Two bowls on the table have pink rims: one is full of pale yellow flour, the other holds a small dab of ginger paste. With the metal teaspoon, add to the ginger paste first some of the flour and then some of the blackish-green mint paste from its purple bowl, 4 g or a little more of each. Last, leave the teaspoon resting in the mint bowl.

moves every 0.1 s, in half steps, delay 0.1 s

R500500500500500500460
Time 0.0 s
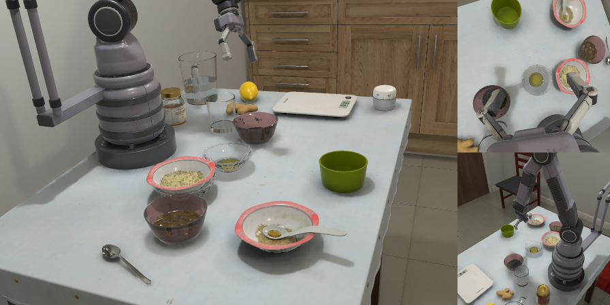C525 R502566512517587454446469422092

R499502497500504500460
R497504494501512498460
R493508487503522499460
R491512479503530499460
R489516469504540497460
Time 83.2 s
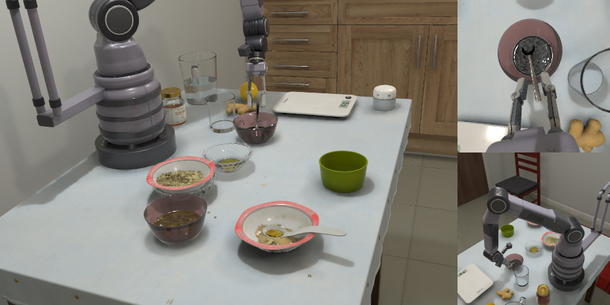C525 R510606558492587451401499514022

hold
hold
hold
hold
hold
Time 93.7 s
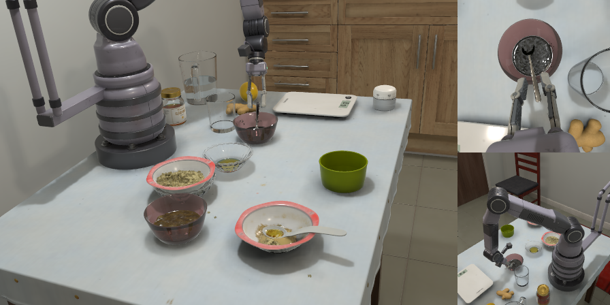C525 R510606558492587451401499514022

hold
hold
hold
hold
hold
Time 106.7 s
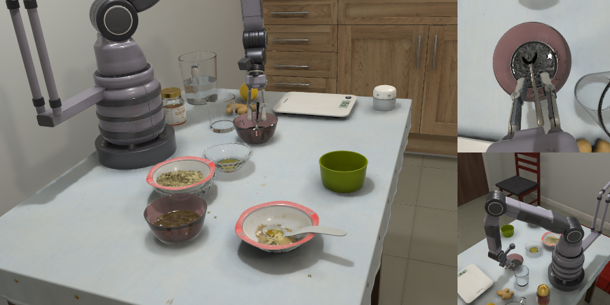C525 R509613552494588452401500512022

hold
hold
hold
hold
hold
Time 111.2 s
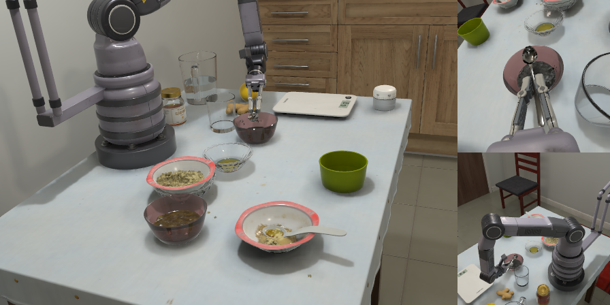C525 R509609556490550414401500511005

hold
hold
hold
hold
hold
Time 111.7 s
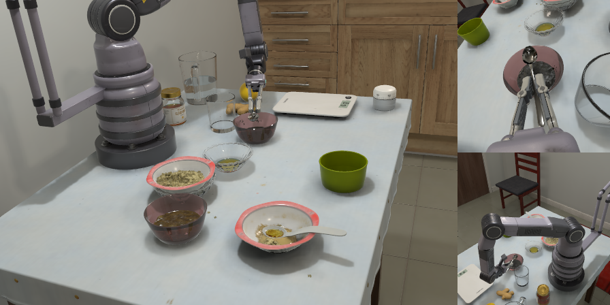C525 R509609556490550414401500511005

hold
hold
hold
hold
hold
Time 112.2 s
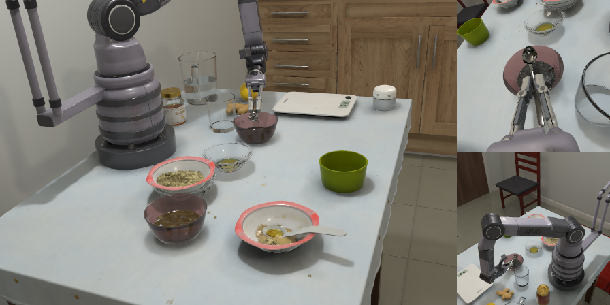C525 R509609556490550414401500511005

hold
hold
hold
hold
hold
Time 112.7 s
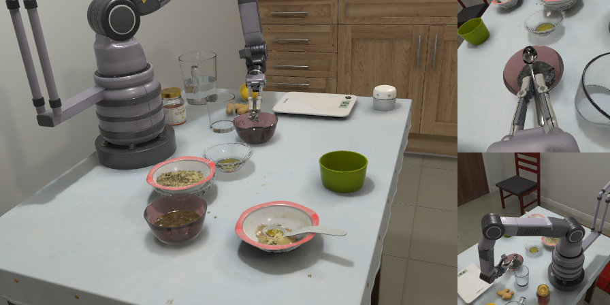C525 R509609556490550414401500511005

hold
hold
hold
hold
hold
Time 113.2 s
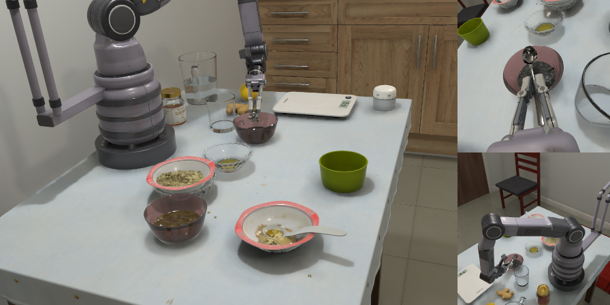C525 R509609556490550414401500511005

hold
hold
hold
hold
hold
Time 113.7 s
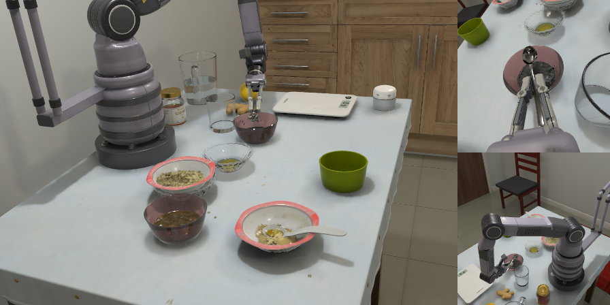C525 R509609556490550414401500511005

hold
hold
hold
hold
hold
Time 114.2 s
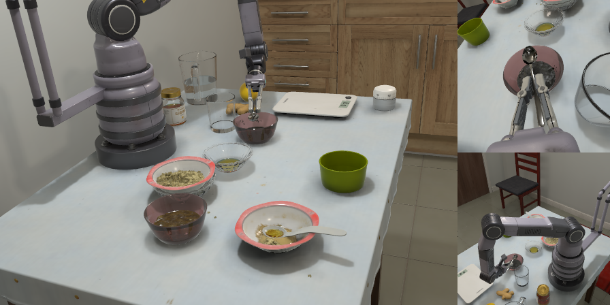C525 R509609556490550414401500511005

hold
hold
hold
hold
hold
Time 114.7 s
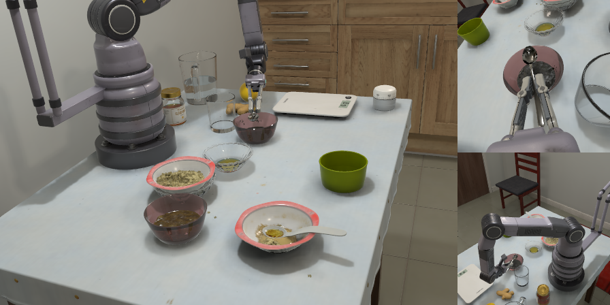C525 R509609556490550414401500511005

hold
hold
hold
hold
hold
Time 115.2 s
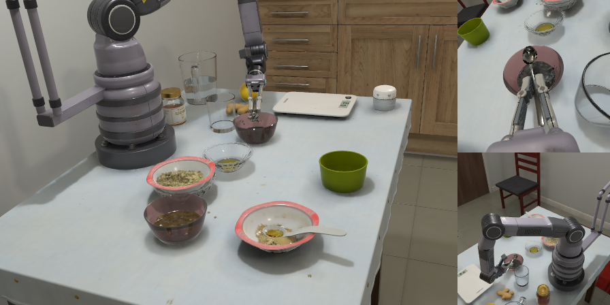C525 R509609556490550414401500511005

hold
hold
hold
hold
hold
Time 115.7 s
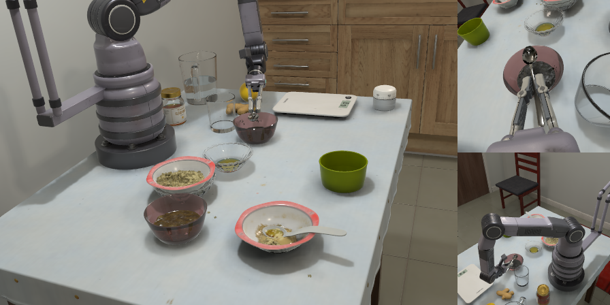C525 R509609556490550414401500511005

hold
hold
hold
hold
hold
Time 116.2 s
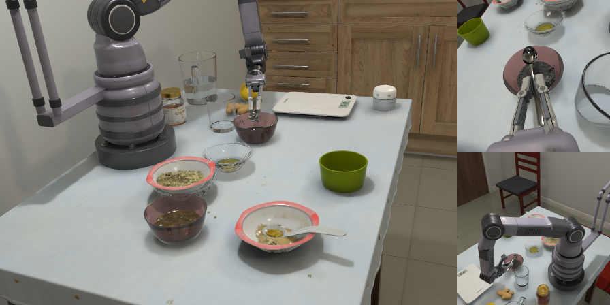C525 R509609556490550414401500511005

hold
hold
hold
hold
hold
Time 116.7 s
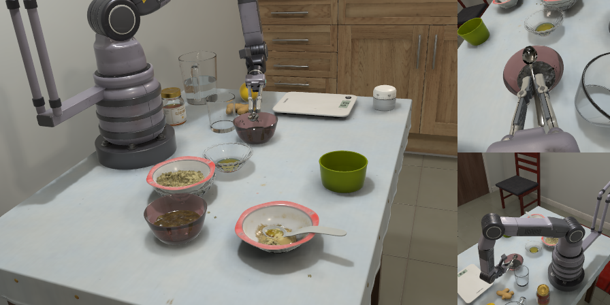C525 R509609556490550414401500511005

hold
hold
hold
hold
hold
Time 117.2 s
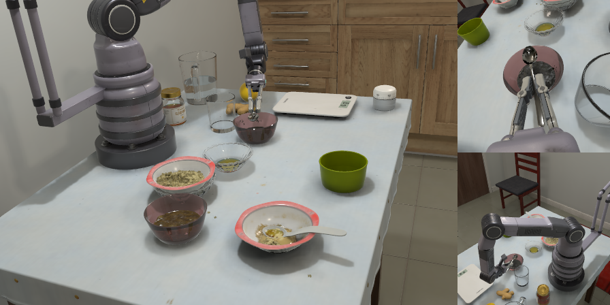C525 R509609556490550414401500511005

hold
hold
hold
hold
hold
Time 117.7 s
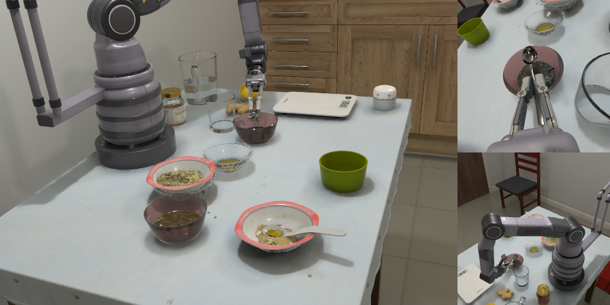C525 R509609556490550414401500511005

hold
hold
hold
hold
hold
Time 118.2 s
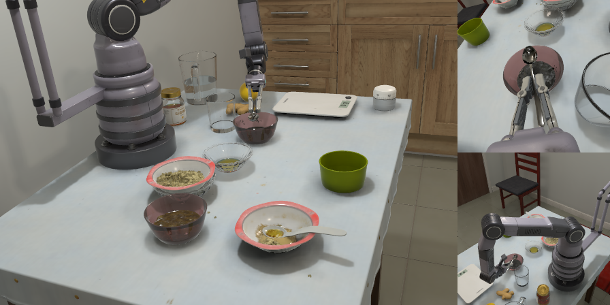C525 R509609556490550414401500511005

hold
hold
hold
hold
hold
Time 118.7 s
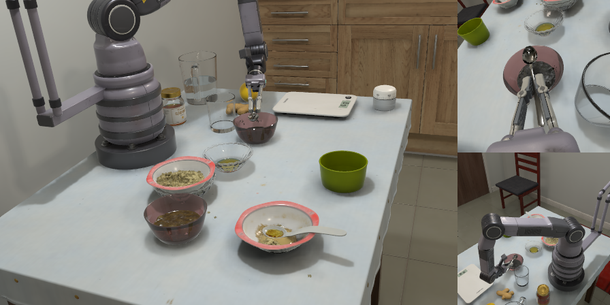C525 R509609556490550414401500511005

hold
hold
hold
hold
hold
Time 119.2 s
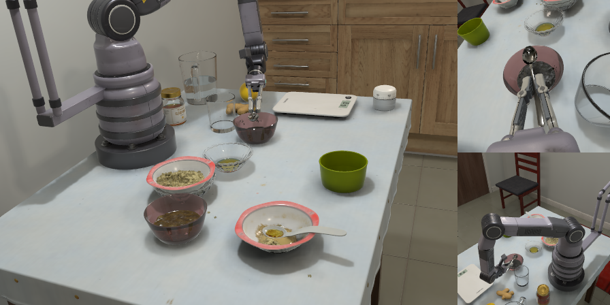C525 R509609556490550414401500511005

hold
hold
hold
hold
hold
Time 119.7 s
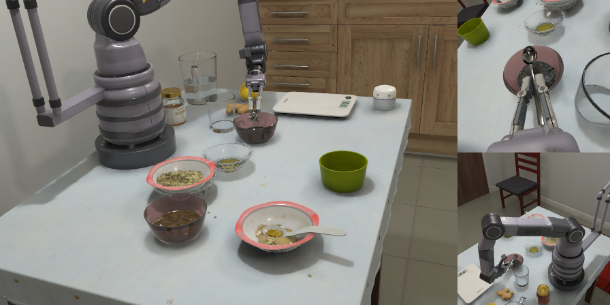C525 R509609556490550414401500511005

hold
hold
hold
hold
hold
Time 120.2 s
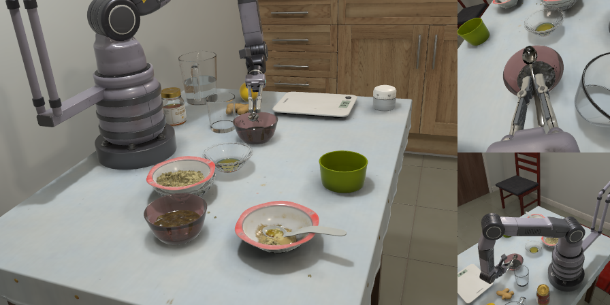C525 R509609556490550414401500511005

hold
hold
hold
hold
hold
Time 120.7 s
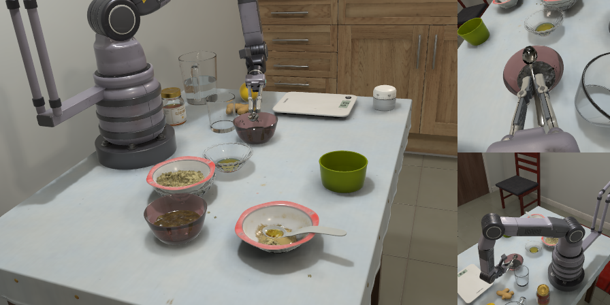C525 R509609556490550414401500511005

hold
hold
hold
hold
hold
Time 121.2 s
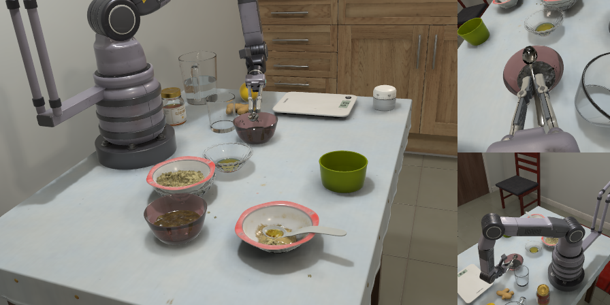C525 R509609556490550414401500511005

hold
hold
hold
hold
hold
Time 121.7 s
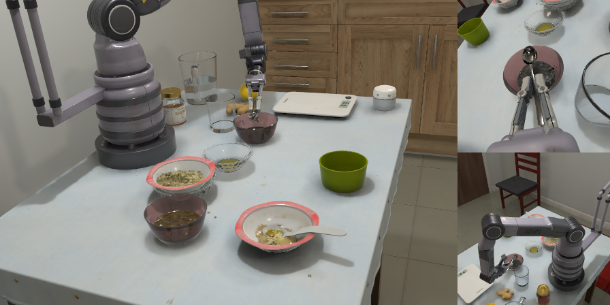C525 R509609556490550414401500511005

hold
hold
hold
hold
hold
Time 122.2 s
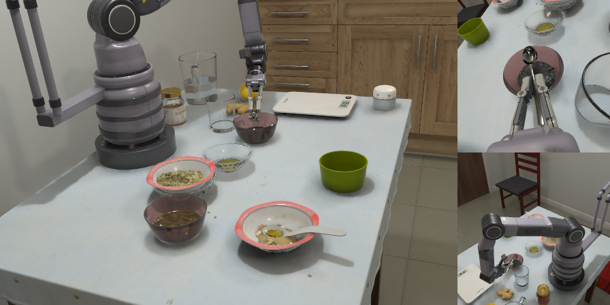C525 R509609556490550414401500511005

hold
hold
hold
hold
hold
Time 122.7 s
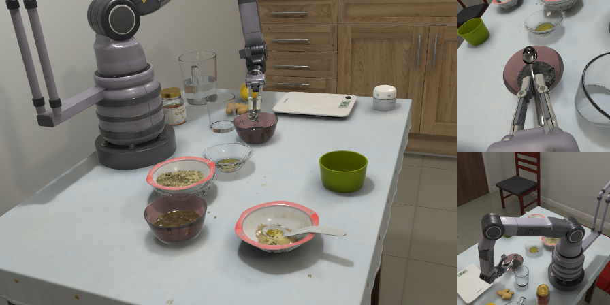C525 R509609556490550414401500511005

hold
hold
hold
hold
hold
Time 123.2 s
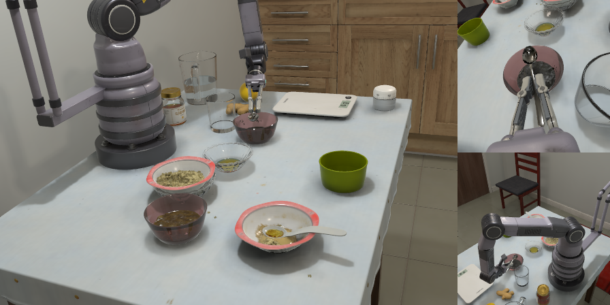C525 R509609556490550414401500511005

hold
hold
hold
hold
R502496501503502499500
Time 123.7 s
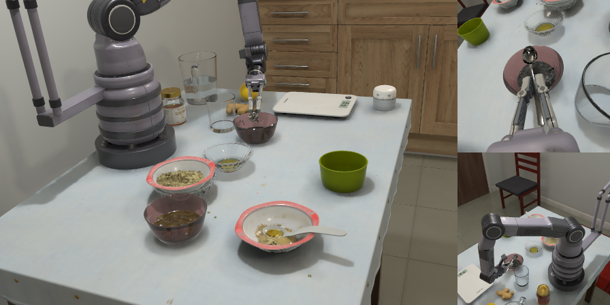C525 R509609556490550414401500511005

R507484504523510496500
R511472508544520494500
R519468508559526489500
R520470504566528484500
R519476499568528480500
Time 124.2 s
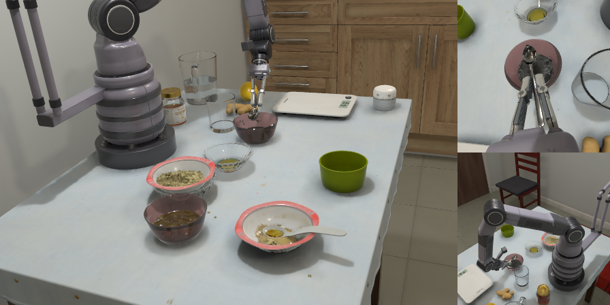C525 R511604557483572433403500524005

R515488494564524478500
R508504493554518477500
R503518495540512481500
R500528496525506488500
R498530495512500495500
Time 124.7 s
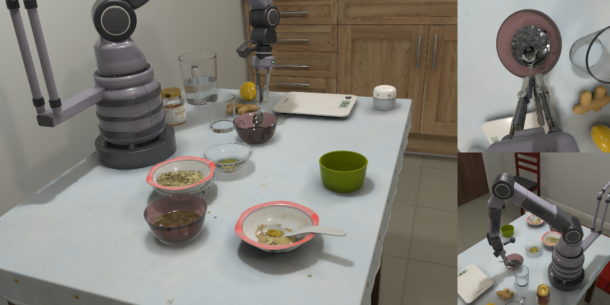C525 R514603556491598482409500542005

R497524494500498500500
R497516494488500505500
R492522485468500517500
R489528474449500527500
R492510482435500531500
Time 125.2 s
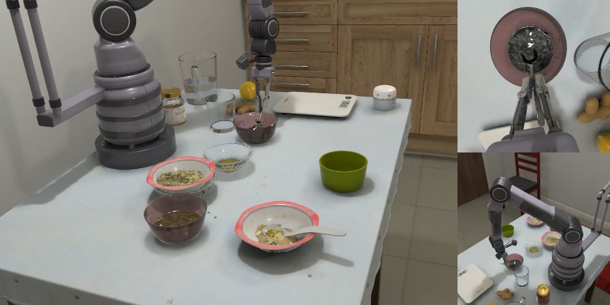C525 R513609554488596477409499542005

R496486498431500531500
R502478513436496526500
R503484515444494524500
R504490502462500516500
R505494482481504510500
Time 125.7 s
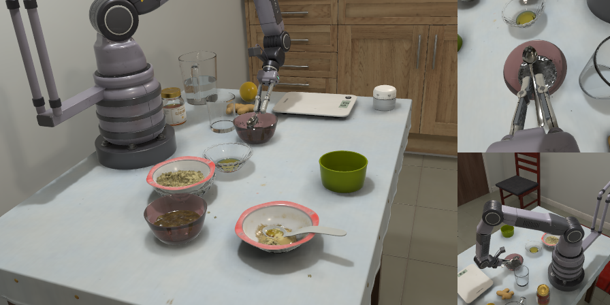C525 R512608553468562429409500541005

R505494462490504506500
R505492446490504506500
R505492428490504506500
R507494415491502504500
R507496404494502503500
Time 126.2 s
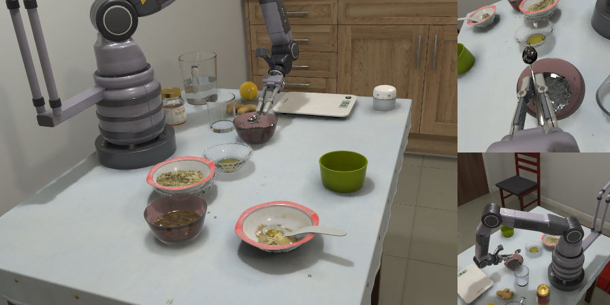C525 R514606542462550422410499544005

R507496399496502503500
R508498397497502501500
R510498398498502499500
R508500397500502500500
R507500399500502500500
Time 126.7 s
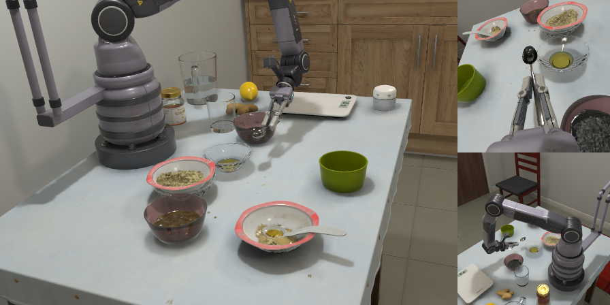C525 R516605513459547422411500546005

R506500396
R506500396500502500500
R508500397
R508498397500502500500
R507498399
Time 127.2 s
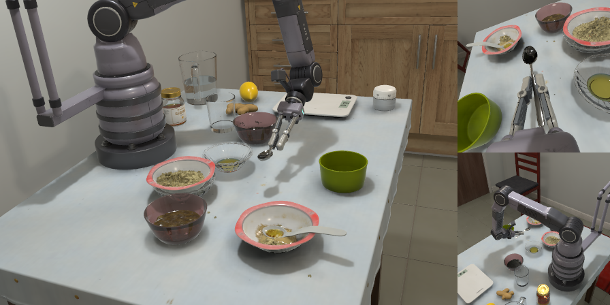C525 R518605488457547423412499548005

R508500397
R507500399498500499500
R505502403
R505502407501500498500
R506502414502500496500
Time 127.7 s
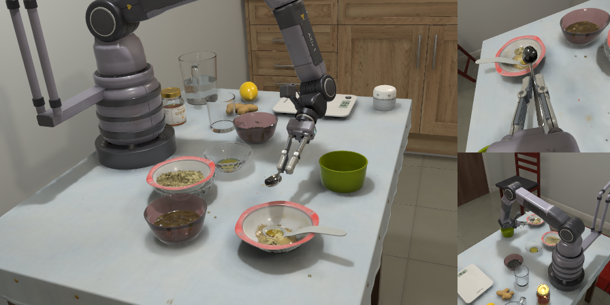C525 R520605461456547423413499549005

R504504429
R503506445501498498500
R502504462503500499500
R502500476
R504500489
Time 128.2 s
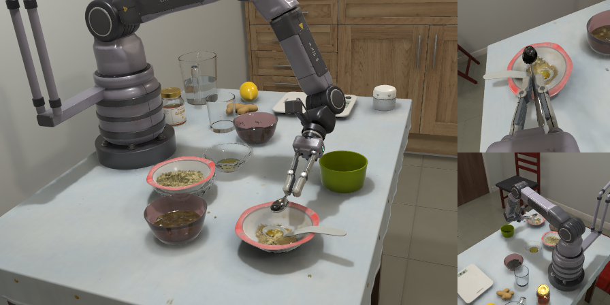C525 R522606443457550424413500549005

hold
R500500500
hold
hold
hold
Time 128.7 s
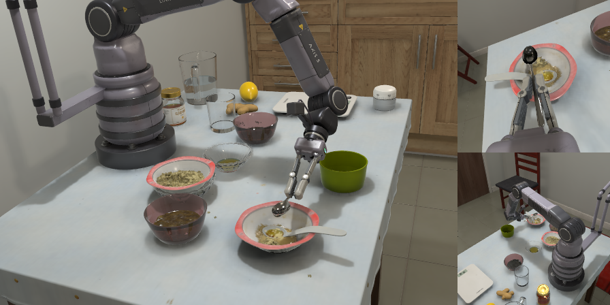C525 R522607442457550425413500549005

hold
hold
hold
hold
hold
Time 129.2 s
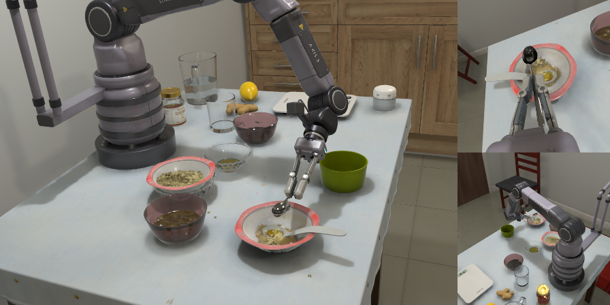C525 R522606442457550425413500549005

hold
hold
hold
hold
hold
